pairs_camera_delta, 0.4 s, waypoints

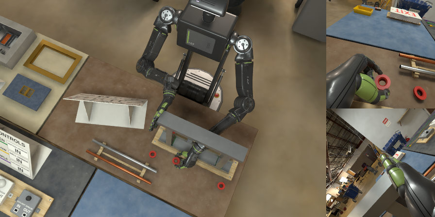R 41 67 1431, 47 82 -33, -88 44 -17, 30, tips 56 104 74, 27 144 97, 4 154 102, -17 145 97, -39 121 88. L 75 291 1643, -70 18 69, 3 -96 28, 24, tips 15 -19 124, 15 -72 125, 7 -44 66, -10 -41 59, -21 -41 53. Base. Camera 1710, 0 -37 -93

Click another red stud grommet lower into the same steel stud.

R: position x=+0 y=+0 z=+0 rotation rx=+0.0 ry=+0.0 rz=+0.1 grip=-1 thumb thumb_x=+0 thumb_y=+0 thumb_z=+0 ring ring_x=+0 ring_y=+0 ring_z=+0 little little_x=-1 little_y=+2 little_z=-3 | L: position x=+5 y=-22 z=-16 rotation rx=+9.9 ry=-10.0 rz=-8.7 grip=-16 thumb thumb_x=+0 thumb_y=-6 thumb_z=-1 index index_x=+1 index_y=+5 index_z=-1 middle middle_x=+0 middle_y=+0 middle_z=+0 ring ring_x=+0 ring_y=+0 ring_z=+0 little little_x=+0 little_y=+0 little_z=+0 | base forward=+0 left=+0 turn_left=+0.0
